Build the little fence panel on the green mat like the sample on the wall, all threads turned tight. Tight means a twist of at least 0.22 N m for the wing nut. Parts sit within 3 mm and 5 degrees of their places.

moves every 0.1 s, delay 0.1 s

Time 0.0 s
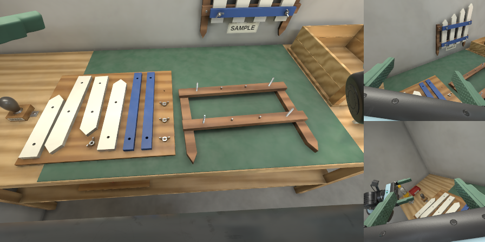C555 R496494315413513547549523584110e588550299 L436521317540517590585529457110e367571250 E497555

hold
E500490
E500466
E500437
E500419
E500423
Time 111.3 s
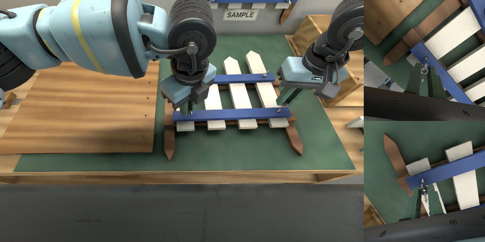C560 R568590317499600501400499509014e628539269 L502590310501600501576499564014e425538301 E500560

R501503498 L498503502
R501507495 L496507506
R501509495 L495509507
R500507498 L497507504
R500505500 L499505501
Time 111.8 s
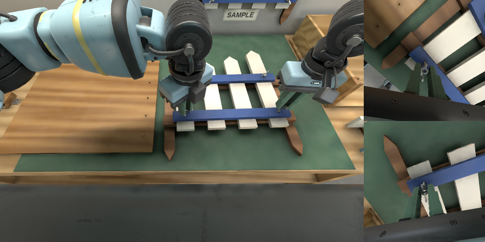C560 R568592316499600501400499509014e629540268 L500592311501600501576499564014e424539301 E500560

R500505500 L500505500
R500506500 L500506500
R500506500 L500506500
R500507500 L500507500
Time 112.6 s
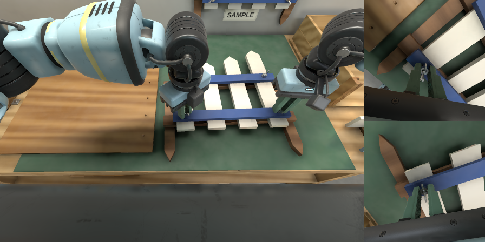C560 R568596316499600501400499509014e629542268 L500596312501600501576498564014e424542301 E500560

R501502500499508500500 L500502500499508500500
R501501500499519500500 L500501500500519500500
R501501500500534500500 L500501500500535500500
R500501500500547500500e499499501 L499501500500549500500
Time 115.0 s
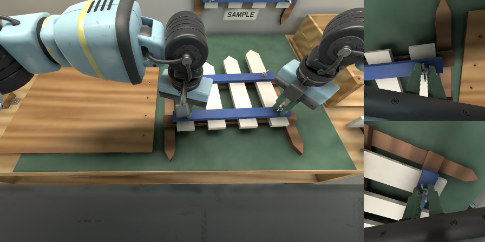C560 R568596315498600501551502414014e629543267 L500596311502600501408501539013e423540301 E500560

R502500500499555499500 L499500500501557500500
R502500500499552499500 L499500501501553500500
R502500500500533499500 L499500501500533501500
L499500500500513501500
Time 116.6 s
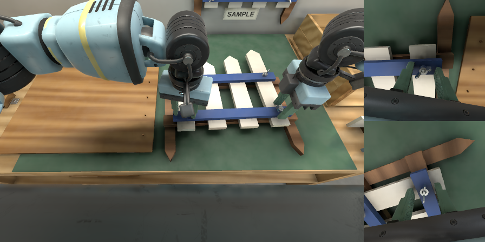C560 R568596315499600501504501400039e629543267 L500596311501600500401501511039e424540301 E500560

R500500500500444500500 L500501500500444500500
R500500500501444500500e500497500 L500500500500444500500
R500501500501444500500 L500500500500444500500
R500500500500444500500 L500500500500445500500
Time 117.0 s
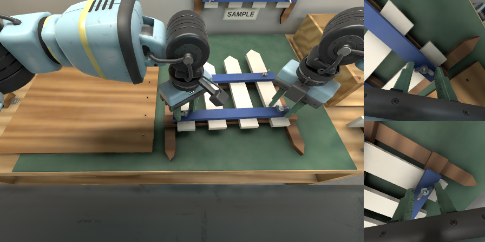C560 R568596315499600501576501435039e629543267 L500596311501600501425501434039e424540301 E500560

R500500500500444501500 L500500500500444500500
R500500500500444501500e501496499 L500500500500444500500
R500500500500444500500 L500500500500445500500
R500499501501444500500 L500500500500444500500
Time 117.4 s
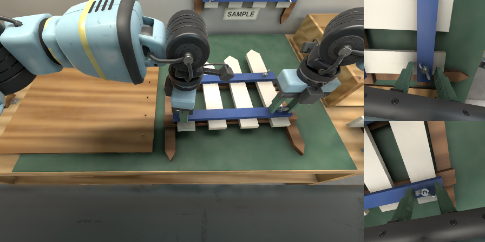C560 R568596315499600500599501512039e629542267 L500596311501600501497501400039e424540301 E500560

R500500500501444500500 L500500500500444500500
R500500500500444500500 L500500500500444500500e500499500
R500500500500444500500 L500500500500445500500
R500500500500444501500 L500500500500445500500
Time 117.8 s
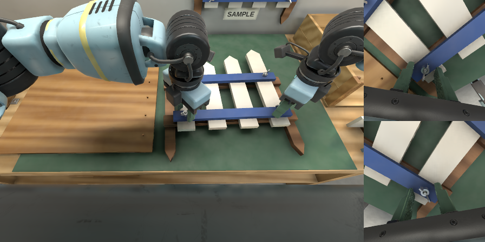C560 R568596315499600501559500581039e629542268 L500596311501600501571500430039e424541301 E500560

R500500500500444501500e501497499 L500500500500444500500
R500500500500444500500 L500500500500444500500
R500500500501444500500 L500500500500444500500
R500501500500444500500 L500500500500444500500
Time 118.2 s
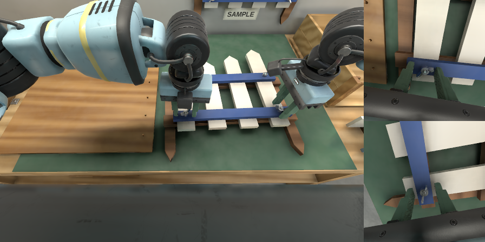C560 R568596316499600501480499598039e629542268 L500596311501600501600499504039e424542301 E500560

R500500500500444500500e500498500 L500500500500445500500e500499500
R500500500500444500500 L500500500499445500500
R500500500501445500500 L500500500499444500500
R500500500500444500500 L500501500500448500461
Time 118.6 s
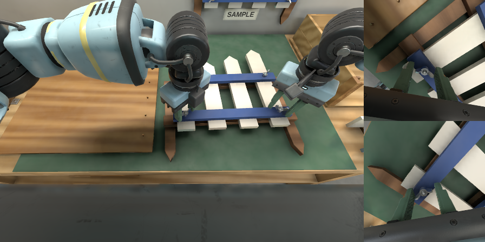C560 R568596316499600501414499551039e629542268 L500596312501600501565499576039e424542301 E500560

R500500500500444500500e499497501 L500500500500470500500
R500500500500448501461 L500500500500493500500
R500500500500469500500 L500500500500510500500
R500500500500493500500 L500500499500522500500
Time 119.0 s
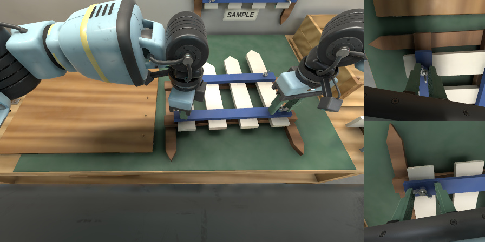C560 R568596316499600501403499474034e629542268 L500596312501600501524499597013e424543301 E500560

R499500500500511500500 L501500499500536500500
R499500500500522500500 L501500500500548500500
R499500500500536500500 L501500499500554500500
R499500500500548500500 L501500499500555500500
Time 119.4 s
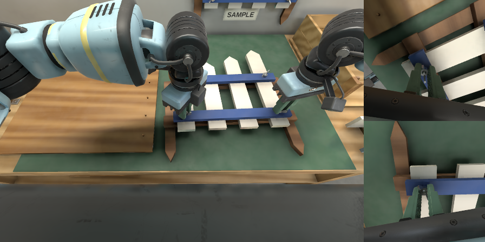C560 R568596316499600501402500481013e629542268 L500596312501600501566499575013e424543301 E500560

R499500500500554500500e501497500 L500500499500555500500
R499500500500555500500 L500500500500555500500e498496500
R499500500500555500500 L500500500500555500500
R499500501500555500500 L500500500500554500500
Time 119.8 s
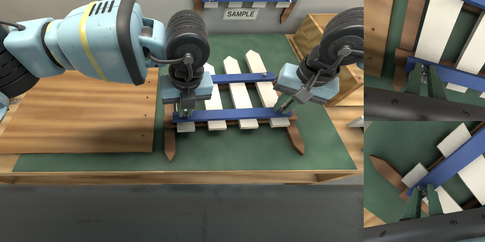C560 R568596315499600501415499553013e629541268 L500596311501600501600499503013e424542301 E500560

R500500500500555500500 L500500500500554500500
R500500500500554500500 L500500500500554500500
R500500500500555500500 L499500500500555500500
R500500500500555500500 L499500500500555500500
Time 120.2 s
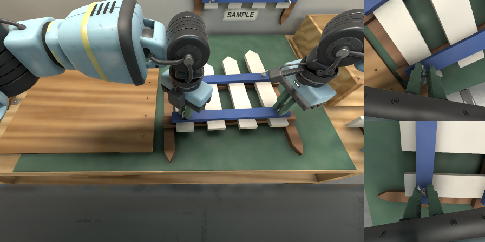C560 R568596315499600501479499598013e629542268 L501596311501600501572500431013e424542301 E500560

R501500501500555500500e500499500 L499500500500554500500e498496500
R501499501499554500500 L499500501500554500500
R501499500499555500500 L499500501500554500500
R501499500500555499500 L499500501500554500500
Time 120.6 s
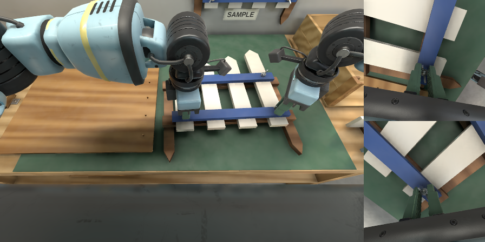C560 R568596316499600501556500583013e629542268 L501596311501600501500501400013e424541301 E500560

R501499500500555499500e499498501 L499500500500554500500
R501499500499555500500 L499500500500554500500
R501499500499554500500 L499500500501554500500
R501499500500554499500 L499500500501555500500
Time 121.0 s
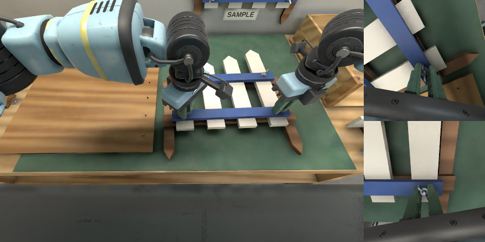C560 R568596316499600501599501517013e629543268 L501596311501600500428501430013e424541301 E500560

R501499500500555499500e499498501 L499499500500555500500
R501499500499555500500 L500499501500554500500
R501499500499555500500 L500500501500554500500
R501500500500555499500 L500500500501555500500e499496500
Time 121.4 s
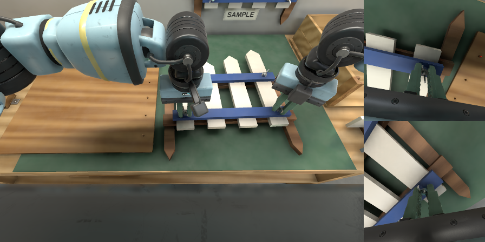C560 R568596316499600501580502441013e629543267 L500596312501600500400501503013e424540301 E500560

R500499500500555499500 L500500499501555500500
R500499500499555500500e501497500 L500499499500554500500
R500499500500554500500 L500499500500554500500
R500499500500550500500 L501499500500551500500
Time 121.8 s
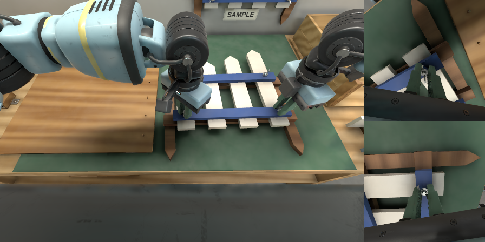C560 R568596315499600501512501401013e629543267 L500596311501600501433500574013e424539301 E500560

R499499500500532500500 L501499500500532500500
R499500500500512500500 L501500499500512500500
hold
hold
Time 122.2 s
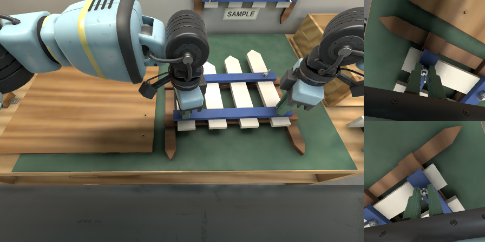C560 R568596315499600501464501407013e629543267 L500596311501600501475500597013e424539301 E500560

R499500500500496501526 L501500500500496500526
R499500500500489501500 L501500500500489500500
R500500499500471500500 L500500500500471500500
R500500499500454500500 L500500500500454500500e500498500
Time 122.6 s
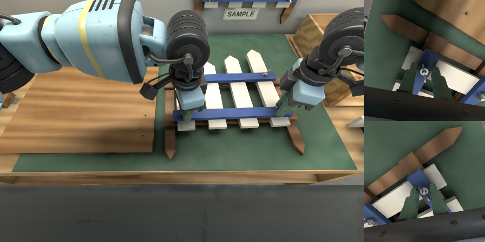C560 R568596316499600501471501404030e629543267 L500596311501600501469499595035e424539301 E500560

R500500500500446500500 L500500500500445500500
R501500500500444500500e500497500 L500500500500444500500
R500501500500444500500 L500501500500444499500
R500500500501444500500 L500500500500444499500
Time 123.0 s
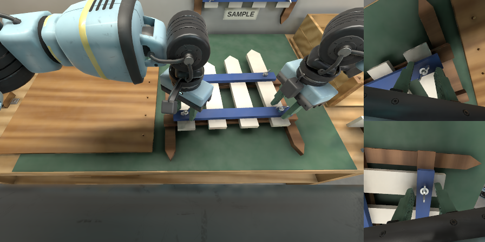C560 R568596315499600501543501410039e629543267 L500596311501600501413500549039e424539301 E500560

R500501500501444500500 L500501500499444500500
R500500500500444500500e501496500 L500500500499444500500
R500500500500444500500 L500500500500444500500
R500499500500444500500 L500499500500444500500e500498500
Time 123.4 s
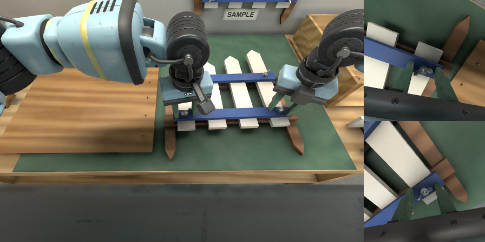C560 R568596315499600501596501470039e629542267 L500596312501600500405501469039e424540301 E500560

R500500500500444500500 L500499500500444500500
R500500500500444501500 L500500500500444500500
R500500500500443501500 L500501500500444500500
R500500500501444500500 L500500500500444500500
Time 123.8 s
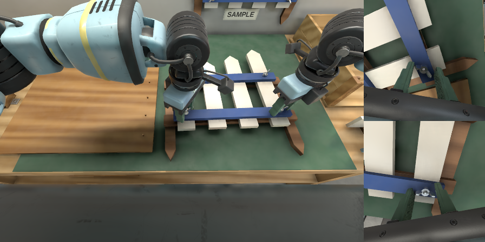C560 R568596315499600500586501551039e629542268 L500596312501600501459501409039e424540301 E500560

R500500500501445500500e500498500 L500500500500444500500
R500500500500444500500 L500500500500444500500
R500500501500444501500 L500500500500445500500e500498500
R500500500500444501500 L500500500500444500500
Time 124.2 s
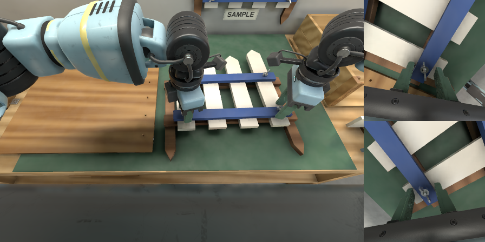C560 R568596315499600501521499598039e629542268 L500596312501600501539500408039e424541301 E500560

R500500500501444500500 L500500500500444500500
R500500500501444500500e499497501 L500500499500444500500
R500500500500444500500 L500500500500444500500
R501499500500444500500 L500500500500444500500
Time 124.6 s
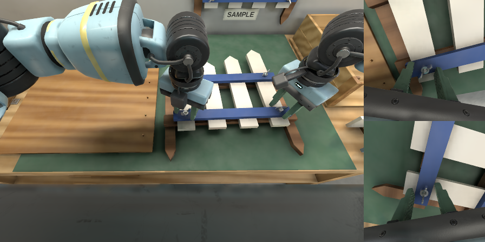C560 R568597316499600501442498582039e629542267 L500596311501600501594499466039e424542301 E500560

R500500500500444500500 L500500500500444500500
R500500500500444500500 L500500500500444500500
R500500500500444500500e501497500 L500500500499444500500e499499500
R500500500501445500500 L500500500499445500500
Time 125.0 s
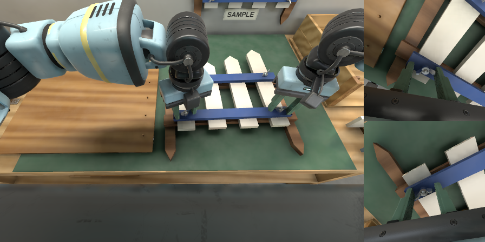C560 R568596316499600501401499513039e629542268 L500596312501600501589499547039e424543301 E500560

R500500500501444500500 L500500500500444500500
R500500500500448500461 L500500500500448500461
R500500500500469500500 L500500500500469500500
R500500500500492500500 L500500500500492500500
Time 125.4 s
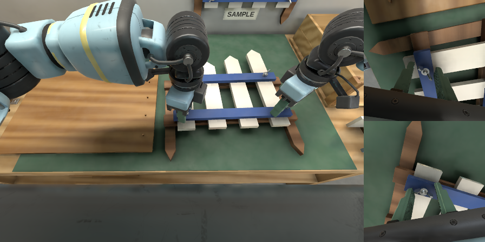C560 R568596316499600501422500438037e629542267 L500596311501600501528499596031e424543301 E500560

R500500500500510500500 L500500500500510500500
R500500500499522500500e499497501 L501500500500522500500
R499500499499536500500 L500500500500536500500
R499500499500548500500 L500500499500548500500
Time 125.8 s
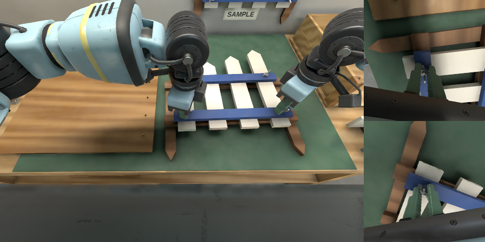C560 R568596316499600501418500443013e629542268 L500596312501600501535499594013e424543301 E500560

R499500499500554500500 L500500499500554500500
R499500500500555500500e501498500 L501500499500555500500
R499500501500555500500 L501500500500555500500e501496501
R499500501500554500500 L501500500500555500500
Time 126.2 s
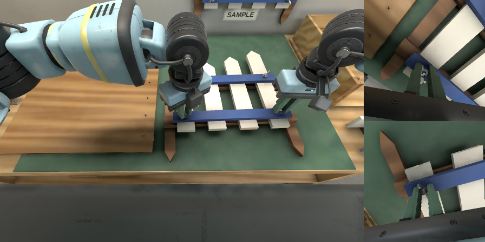C560 R568596315499600501401499514013e629541267 L500596312501600501589499545013e424542301 E500560

R499500501500554501500 L500500500500555500500
R499500500500555501500 L500500500500555500500
R499500500500555500500 L500500500500554500500
R499500500500555500500e500499500 L500500500500554500500
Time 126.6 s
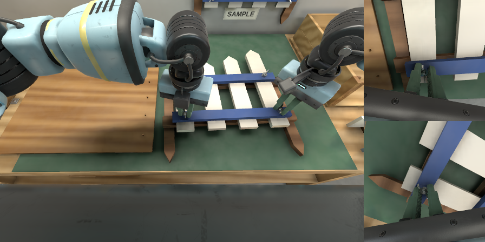C560 R568596315499600501442499581013e629542267 L500596311501600501594500466013e424541301 E500560

R499500501500555500500 L500500500500555500500
R500500501500554500500 L500500500500555500500
R500500500500555500500 L500500500500555500500
R500500500500555500500e500499500 L500500500500555500500
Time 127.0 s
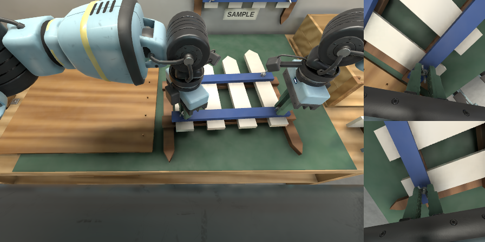C560 R568596316499600501518499598013e629542267 L501596311501600501541500409013e424541301 E500560

R500500500500555500500 L499500500500555500500
R501500501499555500500 L499500500500554500500e499496500
R501500500499555500500 L499500501500554500500
R501500500500555499500 L499500501500555500500
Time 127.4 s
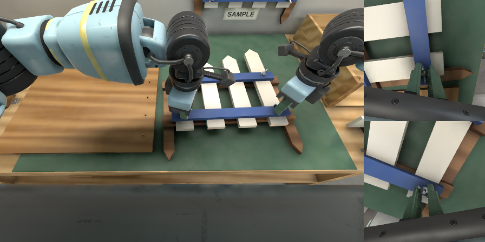C560 R568596315499600501584501555013e629542267 L501596311501600501462501407013e424540301 E500560

R501500500500555499500e500499500 L499500500500555500500
R502500500499555499500 L499500500500555500500
R502500500499554500500 L499500500500554500500
R502500500499555500500 L499499500500554500500
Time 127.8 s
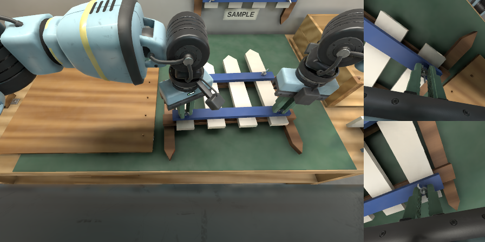C560 R568596316499600501597502477013e629543267 L501596311501600500407501464013e424540301 E500560

R502500500499555499500e500500500 L499499500501555500500
R502500500499555499500 L499499500501555500500
R501500500499554499500 L499499501500554500500
R501500499499555499500e501498500 L500499501500554500500
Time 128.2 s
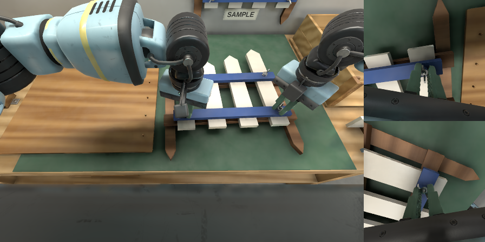C560 R568596316498600501551502414013e629543267 L501597311501600501409501542013e424540301 E500560

R501500499499555499500 L500499500500555500500e499496500
R501500499499551499500 L500499499500552500500
R501500500500532500500 L500499500500532500500
R500500500500512500500 L500500500501512500500
